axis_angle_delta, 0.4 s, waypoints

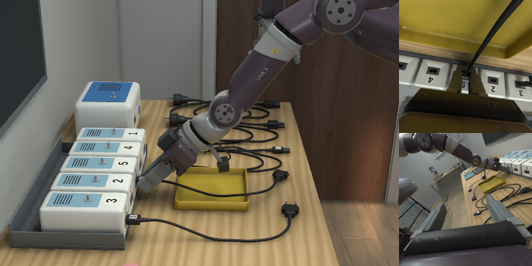R 256 -274 178, 44 89 -14, 82 -46 -33, 94. L 661 -63 38, 64 -30 -71, 42 91 0, 19. Camera 999 989 622, -36 -84 -40, -92 39 1

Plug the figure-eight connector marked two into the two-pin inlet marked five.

right position: 0.0 0.0 0.0
left position: 0.1 0.0 0.1; rotation: 0.46 -0.67 -0.58 0.7; gripper: 5.0
